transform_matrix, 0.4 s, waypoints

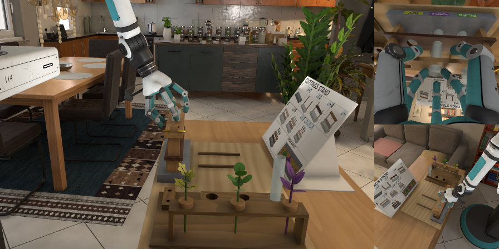R 475 308 175, 50 -7 -87, 70 62 35, 58, tips 0 -55 147, 52 -17 147, 10 12 147, -24 33 146, -23 -8 151. Base. Camera 527 -672 475, -1 95 -32, 100 1 2
matrix: -0.510 0.703 0.496 0.475 0.783 0.618 -0.069 0.308 -0.355 0.353 -0.866 0.175; gripper: 0.058; thumb: 0.000 -0.055 0.147; index: 0.052 -0.017 0.147; middle: 0.010 0.012 0.147; ring: -0.024 0.033 0.146; little: -0.023 -0.008 0.151
base: 0.000 0.000 0.000

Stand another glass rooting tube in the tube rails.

matrix: -0.510 0.703 0.496 0.476 0.783 0.618 -0.070 0.308 -0.355 0.353 -0.866 0.174; gripper: 0.065; index: 0.052 -0.017 0.146; middle: 0.016 0.020 0.147; little: -0.032 -0.009 0.150
